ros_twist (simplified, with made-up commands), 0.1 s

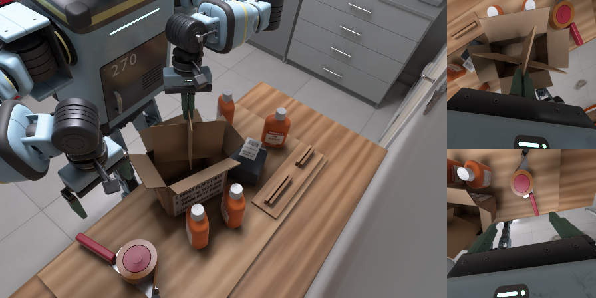R 354 -354 335, 1 0 -100, 0 -100 0, 110. L 344 -70 347, 15 -16 -98, -68 -73 2, 2. Base. Camera 725 -508 938, -32 53 -78, 80 59 8

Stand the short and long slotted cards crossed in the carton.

right_twist: {linear: {x: 0.000, y: 0.000, z: 0.000}, angular: {x: 0.00, y: 0.00, z: 0.00}}
right_gripper: {position: 0.110}
left_twist: {linear: {x: -0.009, y: -0.008, z: -0.193}, angular: {x: -0.01, y: 0.00, z: 0.44}}
left_gripper: {position: 0.004}
cmd_vel: {linear: {x: 0.000, y: 0.000}, angular: {z: 0.00}}
